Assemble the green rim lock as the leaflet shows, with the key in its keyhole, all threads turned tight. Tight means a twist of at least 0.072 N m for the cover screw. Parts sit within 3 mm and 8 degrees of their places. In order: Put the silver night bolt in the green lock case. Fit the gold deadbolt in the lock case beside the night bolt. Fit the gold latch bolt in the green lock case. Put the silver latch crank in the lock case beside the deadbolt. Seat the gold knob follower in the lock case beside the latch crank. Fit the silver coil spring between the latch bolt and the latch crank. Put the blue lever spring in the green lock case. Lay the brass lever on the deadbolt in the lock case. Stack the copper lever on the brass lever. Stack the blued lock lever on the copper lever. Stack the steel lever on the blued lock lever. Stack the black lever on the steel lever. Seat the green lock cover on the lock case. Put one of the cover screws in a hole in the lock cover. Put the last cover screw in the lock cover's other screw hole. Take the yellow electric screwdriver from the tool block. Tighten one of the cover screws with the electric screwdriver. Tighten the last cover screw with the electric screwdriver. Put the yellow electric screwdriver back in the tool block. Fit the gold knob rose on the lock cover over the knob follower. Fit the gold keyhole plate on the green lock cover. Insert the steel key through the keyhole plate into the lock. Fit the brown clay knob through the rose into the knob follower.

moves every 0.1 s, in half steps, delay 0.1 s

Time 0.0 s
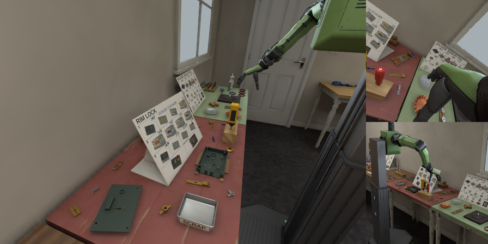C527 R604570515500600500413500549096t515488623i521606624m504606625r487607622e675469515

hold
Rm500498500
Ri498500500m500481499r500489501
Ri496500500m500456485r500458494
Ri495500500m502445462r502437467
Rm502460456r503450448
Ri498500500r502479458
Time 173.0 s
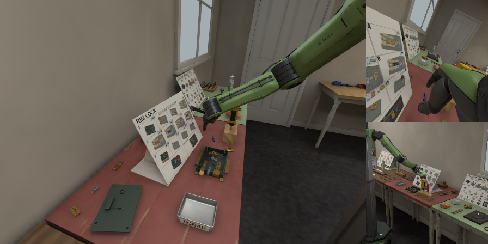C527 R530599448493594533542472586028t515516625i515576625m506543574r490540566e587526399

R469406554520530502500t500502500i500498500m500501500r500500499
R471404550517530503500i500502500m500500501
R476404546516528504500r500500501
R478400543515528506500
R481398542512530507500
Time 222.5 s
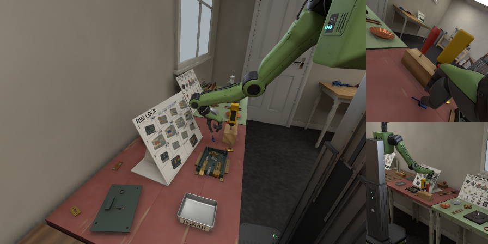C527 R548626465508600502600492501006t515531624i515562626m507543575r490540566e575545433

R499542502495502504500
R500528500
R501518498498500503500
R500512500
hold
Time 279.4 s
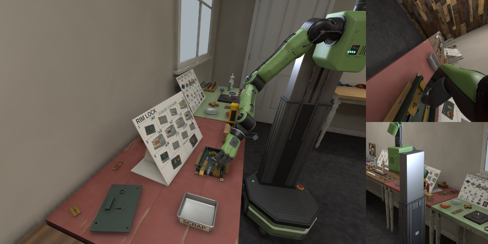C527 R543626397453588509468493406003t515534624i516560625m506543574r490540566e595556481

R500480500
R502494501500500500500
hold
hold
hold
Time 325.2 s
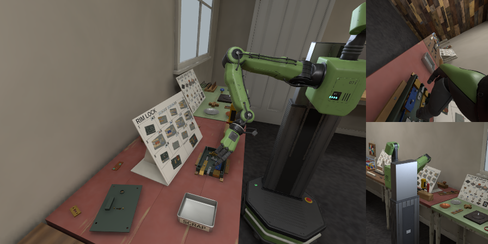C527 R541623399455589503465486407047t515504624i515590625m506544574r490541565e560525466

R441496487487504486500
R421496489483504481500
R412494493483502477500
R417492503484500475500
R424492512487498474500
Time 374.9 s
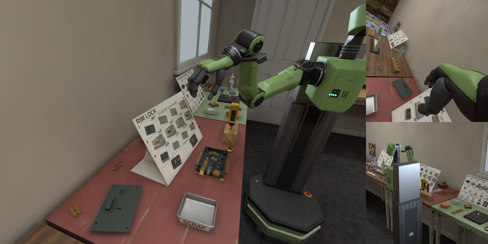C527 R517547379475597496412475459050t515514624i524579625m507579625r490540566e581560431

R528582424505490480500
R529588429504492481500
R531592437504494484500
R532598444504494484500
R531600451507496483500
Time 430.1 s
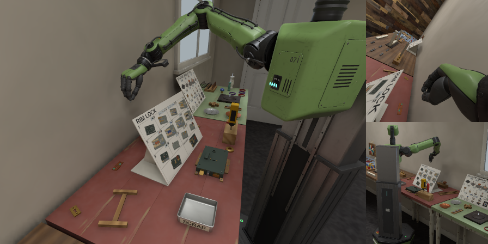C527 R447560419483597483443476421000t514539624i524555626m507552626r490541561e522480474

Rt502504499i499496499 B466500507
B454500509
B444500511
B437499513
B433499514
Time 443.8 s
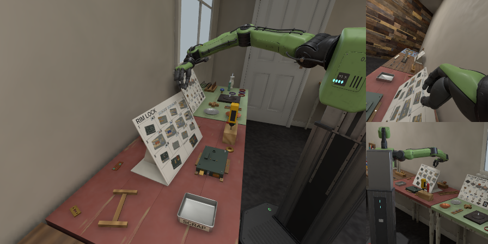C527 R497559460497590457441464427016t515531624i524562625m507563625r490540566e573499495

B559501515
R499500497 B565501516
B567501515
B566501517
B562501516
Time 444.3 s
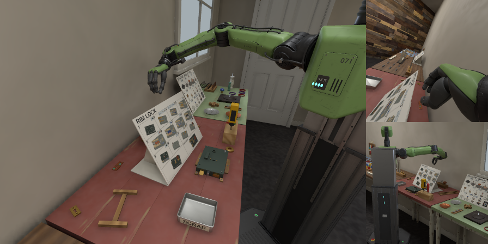C527 R464560438500591458445464424016t515531624i524562625m507563625r490540566e538499476

B555501514
B545500511
B533500507
B519500504
hold
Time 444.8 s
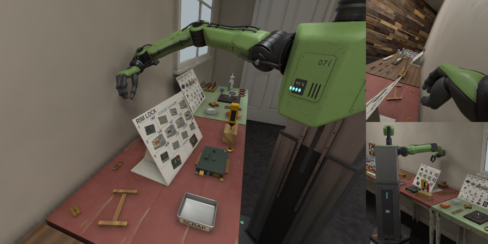C527 R440560420502591458448465422016t515531624i524562625m507563625r490540566e516499464

hold
hold
hold
hold
hold
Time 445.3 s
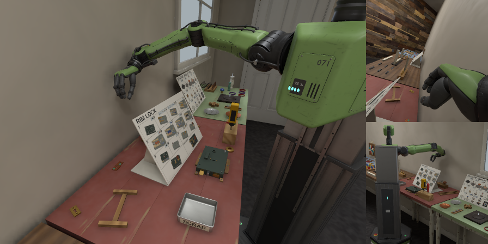C527 R440560420502591458449464422016t515531624i524562625m507563625r490540566e516499464

hold
hold
R500502500
R498514499e500514500
R500532500e500532500
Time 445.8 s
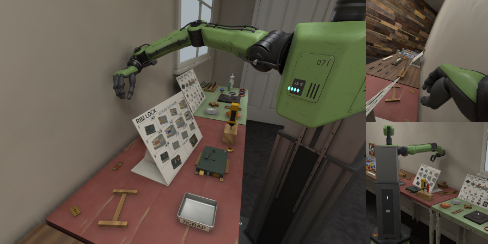C527 R440560420501591458448464422016t515531624i524562625m507563625r490540566e516500464

R500546500e500544500
R500556500e502550501
R501556498e502552501
R498552499e500550500
R498548499e500548500
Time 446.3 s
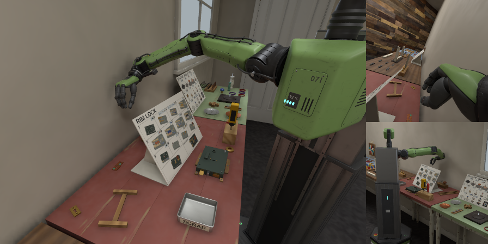C527 R441573420501591458448465422016t515531624i524562625m507563625r490540566e516512464

R498548499e500546500
R498540499e498544499
R498526499e498532499
hold
hold
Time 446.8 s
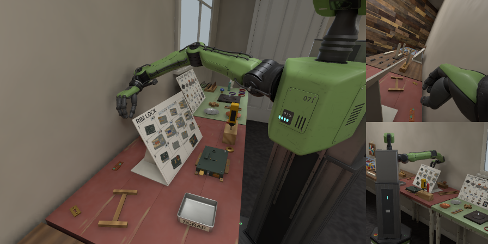C527 R440582420502591458448464422016t515531624i524562625m507563625r490540566e516522464

hold
hold
hold
R503512511504498500500
R508526523510494499500
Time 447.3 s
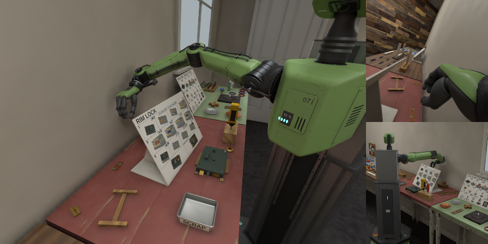C527 R440583421502591459449465421016t515531624i524562625m507563625r490540566e516522464

R515542538515492497500
R518552549520490498500
R521560560521486500500
R525562565522484501500
R527562569523484504500
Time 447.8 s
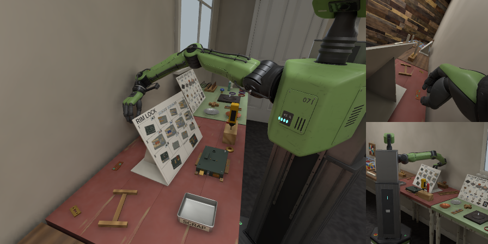C527 R445596434505596474457479412016t515531624i524562625m507563625r490540566e513523462

R529560570522482506500
R529554565519484506500
R528548560518486505500
R523536545513488505500
R516526532510492503500
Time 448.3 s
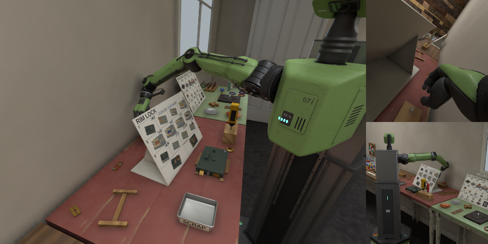C527 R452610451502599490471491405016t515531624i524562625m507563625r490540566e513527462

R508514514505496503500
hold
R500500500
hold
R500500500
R502514501503500502500
R503530502506500506500
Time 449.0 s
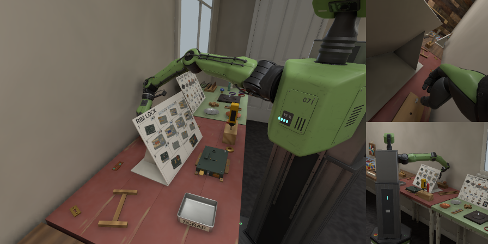C527 R453612453501600492472492404016t515531624i524562625m507563625r490540566e513528462

R504544500509500508500
R504548498512500511500
R501538498511500509500
R501526498508502507500
R500516500504502505500
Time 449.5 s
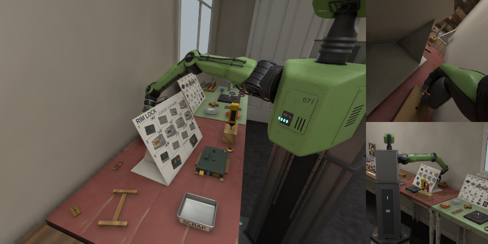C527 R453622453494600501472499404016t515531624i524562625m507563625r490540566e514530463

R501512498502500504500
hold
R500502500502500501500
R500500500
hold
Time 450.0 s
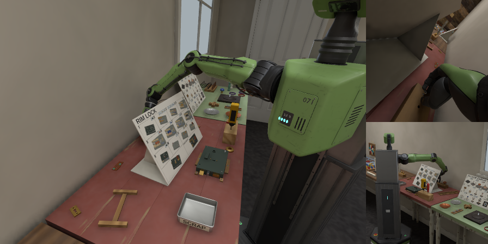C527 R453624453492600502472500404016t515531624i524562625m507563625r490540566e514530463

hold
R499500497
R499502495
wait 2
Ri500502501
hold
Ri500503501
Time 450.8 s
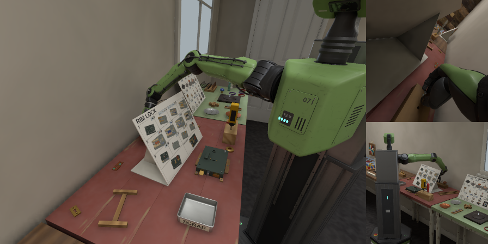C527 R453624453492600502472500404016t515531624i523561625m507563625r490540566e514530463

hold
Rt500504500i500498501m500495500
Rt500505500i500496500
Ri500495500m500494500
Rt500504500i500494500m500494500
Rt500504500i500495500m500494500
Rt500504500i500493500m500495500
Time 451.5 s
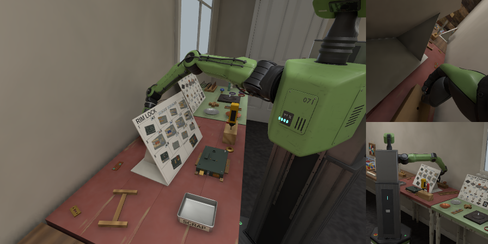C527 R453624452492600502472500404004t515536624i524556626m507555626r490540566e514530463

Rt500503499i500497499m499499499r500500499
Rr500500498
Rt501503498i499498498r500500497
Rt502505499i499495499m500498500r500500497
R502502501i499494499r500501498
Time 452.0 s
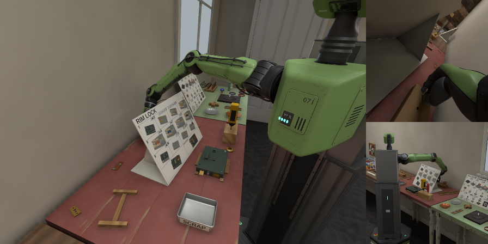C527 R453624452492600502472500404001t514538624i524555626m506552625r490540564e514530463

hold
hold
hold
R502494501e500492500
R502480501e500478500
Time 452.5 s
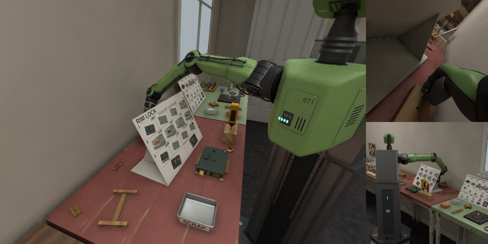C527 R453624452492600502472500404000t515538624i524554627m506550625r490541562e514530463

R502472501e500470500
R503476499e500476500
hold
hold
hold
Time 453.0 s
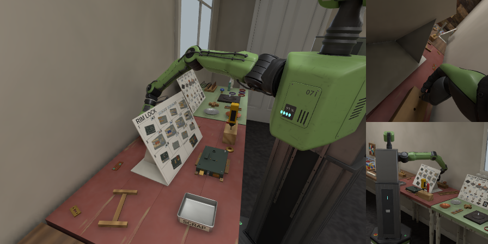C527 R453619453492600502472500404000t515538624i524554626m506550625r490541562e514525463

hold
hold
R498496496
R497494494
R494492490498502499500
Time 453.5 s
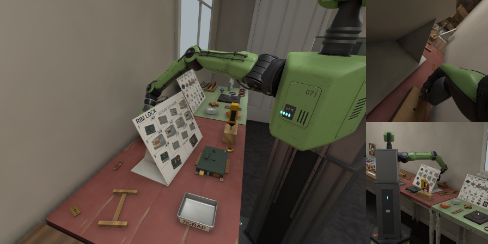C527 R453619452492600502472500404000t515538624i524554626m506550625r490541562e514525463

R492490486
R485484478496504500500
R476474465495508501500
R465458445490512501500
R454444428487516502500
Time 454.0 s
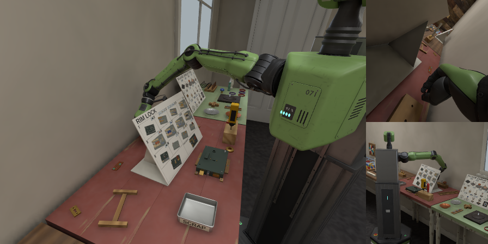C527 R448613444492600498467496406000t515538624i524554626m506550625r490541562e513522462

R450436418484518504500
R452432419483520506500
R452430422481522510500
R455428426478524515500
R456428431476526518500
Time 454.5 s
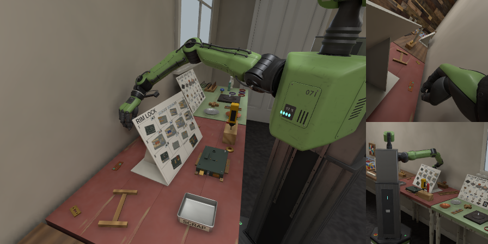C527 R435596424484598485451479415000t515538624i524554626m506550625r490541562e513516461

R460430438476526521500
R465434445477526524500
R470440453477524524500
R474448460477526524500
R479454465479526525500
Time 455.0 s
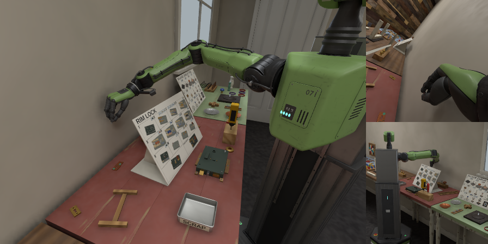C527 R425578409459587472439451437000t515538624i524553626m506550625r490541562e519520466

R483460469481526526500
R486462471483528525500
R490470473484530523500
R493476475485532522500
R501484475487534518500
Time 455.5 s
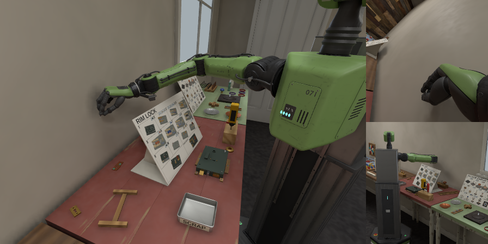C527 R421569402436572475438432462000t515539624i524553626m506550625r490541562e524539469

R507492472491536516500
R515504465495536509500
R525514457497536501500
R537524447502532492500
R549528438505526482500
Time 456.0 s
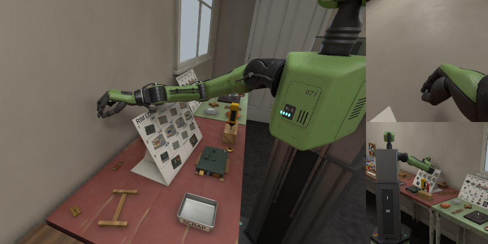C527 R426571394429570492432429482000t515539624i524553626m506550625r490541562e525572456

R560532428509518475500
R570534422511508469500
R576534419513498466500
R579528418514492467500
R578522420513484469500
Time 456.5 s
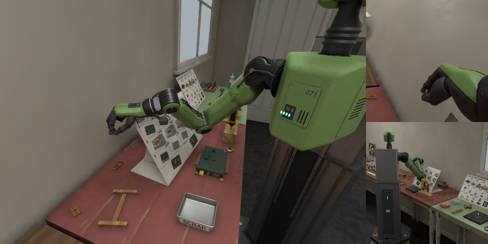C527 R445580375449586503415451480000t515539624i524553626m506550625r490541562e526597424

R578518425512480470500
R567512435509480475500
R554506450506482481500
R530502471
hold
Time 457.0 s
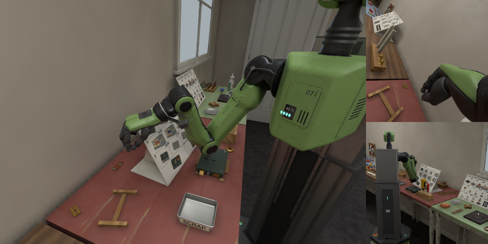C527 R461582361465594504412469464000t515539624i524553626m506550625r490541562e528603401

R501500498
hold
hold
B492500495
B479500487
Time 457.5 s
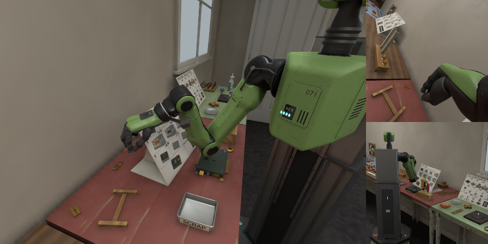C527 R461583361466594503412469464000t515539624i524553626m506550625r490541562e529603401

R503498502500500500500 B463501477
R509494505 B451501469
R507496504 B442502465
B438502463
B439502463
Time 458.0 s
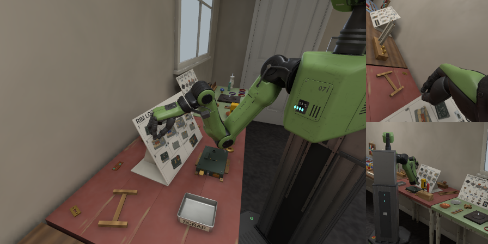C527 R484583387466594507409469473000t515539624i524553626m506550625r490541562e555603420

B444502466
R500500500 B454502472
B466501480
B481500491
R493502496
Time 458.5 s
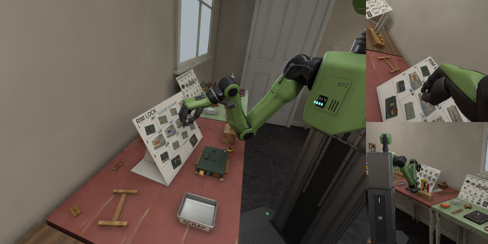C527 R506582408466594510407469481000t515539624i524553626m506550625r490541562e579603433

hold
hold
hold
hold
hold
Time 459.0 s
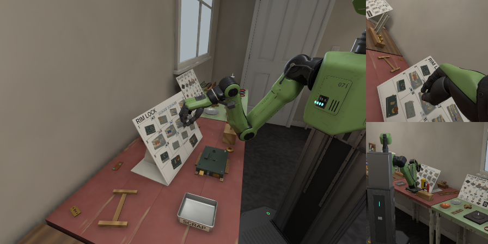C527 R505582407467594510407469481000t515539624i524553626m506550625r490541562e579603433

hold
R500514496498502496500
R506530490494502490500
R512552484491504483500
R517566478489504482500
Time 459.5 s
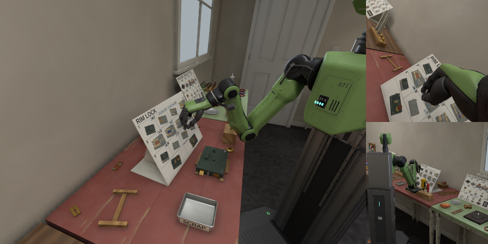C527 R506590405475597506404476484000t515539624i524553626m506550625r490541562e581604431

R526578478489504482500
R535580479489502482500
R542576483492500486500
R543566485494498490500
R535552490497498494500
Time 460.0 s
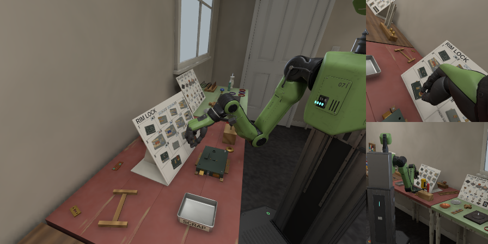C527 R516609400487599499402487486000t515539624i524553626m506550625r490541562e596610429

R526536494498498496500
R513520498
hold
R500500500
hold
R503502499
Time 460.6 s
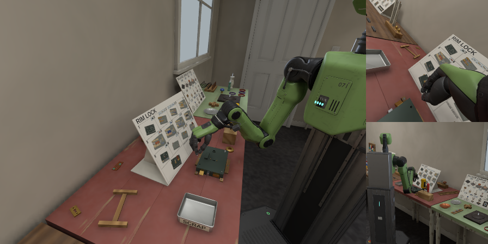C527 R519612400488599499402488486000t515539624i524553626m506550625r490541562e601611430

R513514498500498500500
R522530494500496500500
R521542496500496500500
R513544498500496500500
R505534499
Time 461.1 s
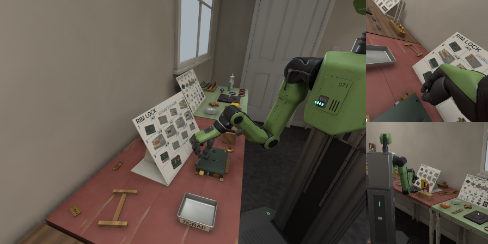C527 R522621399488599498402488483000t515539624i524553626m506550625r490541562e609612431

R501520498
R501510498
hold
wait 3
R500504500
R500508500
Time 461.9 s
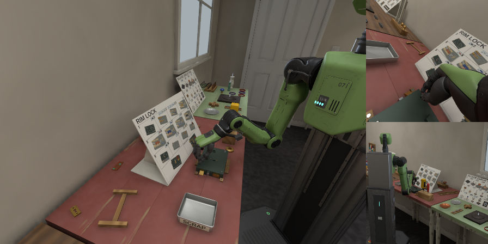C527 R523623399488599498402488482000t515539624i524553626m506550625r490541562e611612431

R500510500
R499506502
R499504502
R497504501
hold
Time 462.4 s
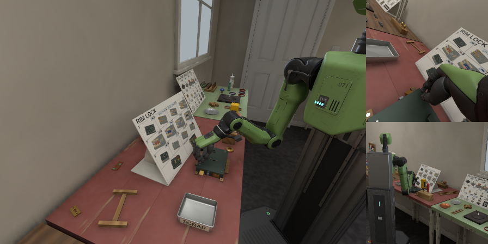C527 R522624399488599498402488482000t515539624i524553626m506550625r490541562e612612432

R498502499
R500502500
hold
hold
hold
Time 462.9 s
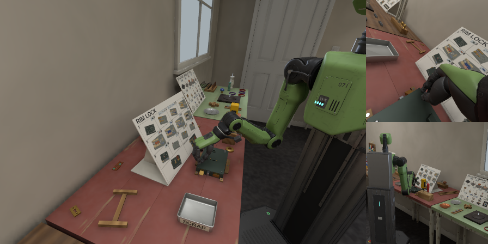C527 R522625399488599498402488482000t515539624i524553626m506550625r490541562e612612432

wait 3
R502502501
R500504500
R500504500
R500504500
R500506500
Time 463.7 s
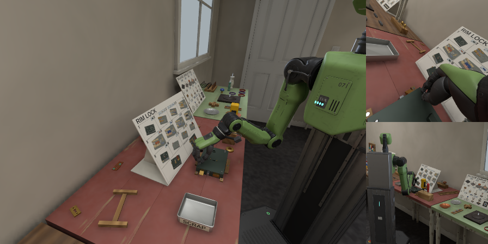C527 R522626399488599498402488482000t515539624i524553626m506550625r490541562e612612432

hold
hold
R500502500
hold
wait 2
R500500500t500502499i499498499m500501500
